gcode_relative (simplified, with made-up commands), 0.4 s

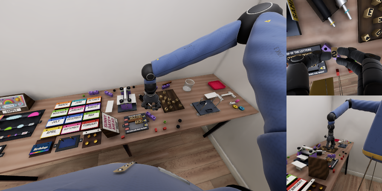R 587 26 98, 4 -8 -100, 16 -98 9, 12, tips 0 -18 158, 15 16 160, -15 16 160. Base. Camera 135 10 755, 66 12 -75, 18 -98 0

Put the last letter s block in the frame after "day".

G91 G1 X-69.8 Y76.6 Z-3.8 A-2.9 B0.4 C7.6 S0.0
